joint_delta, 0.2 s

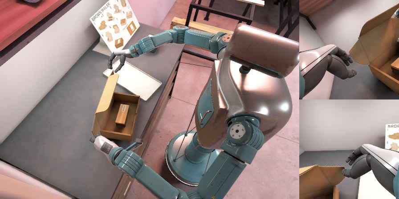R joints 72 40 -61 102 34 -65 106, 638 -136 201, 37 60 -71, 85 -52 0, 26, tips 15 27 124, 21 68 125, 4 67 125. L joints 43 52 -25 102 66 -49 15, 592 268 177, 29 -37 -88, -89 22 -39, 26, tips 15 -26 124, 21 -67 125, 4 -67 125. Torso joints 316. Base. Camera 397 540 957, 2 -56 -83, -99 -12 5

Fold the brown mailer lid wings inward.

R498496499500494499503501t500500500i500499500m500500500 L512483512487465476598500t500500500i500500500m500500500
